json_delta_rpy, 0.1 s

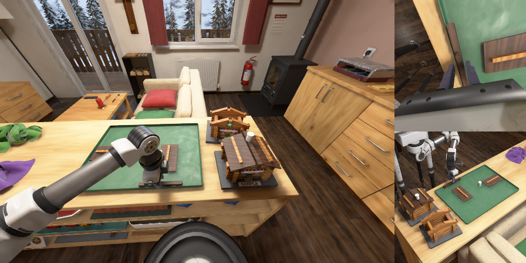R 505 139 48, 0 0 -100, 100 3 0, 27. Base. Camera 254 -1 529, 74 -1 -67, -2 -100 0

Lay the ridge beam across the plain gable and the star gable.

{"arm": {"position": {"x": -0.1, "y": -0.5, "z": -3.3}, "rotation": {"roll": -0.1, "pitch": 0.0, "yaw": 0.1}, "grip": 0.07}}
